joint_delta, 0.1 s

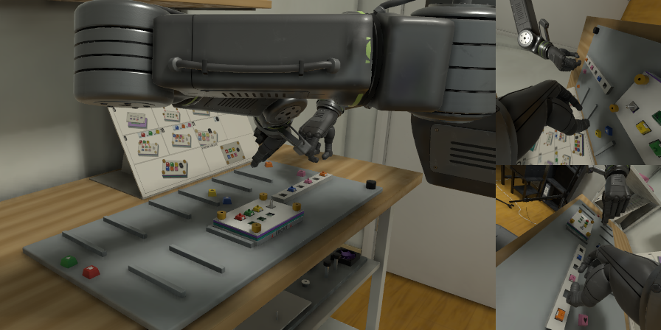R joints 98 66 -116 114 117 -47 -52, 420 -201 67, -4 0 -100, 11 99 -1, 11, tips 14 22 90, 15 55 91, 5 37 62, -9 34 55, -18 33 50. L joints 91 40 -106 133 31 -47 24, 436 2 115, 57 -1 -82, -11 99 -8, 9, tips 13 -24 105, 13 -55 105, 5 -36 63, -8 -34 56, -18 -33 50. Torso joints 670. Base. Camera -41 673 361, 58 -76 -30, -79 -61 3

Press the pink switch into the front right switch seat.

R462436515445533497429498t500501500i500496501m500500501r500500500l500500500 L608627430500718618385499t500501500i500500500m500500500r500500499l500500500 B500500500
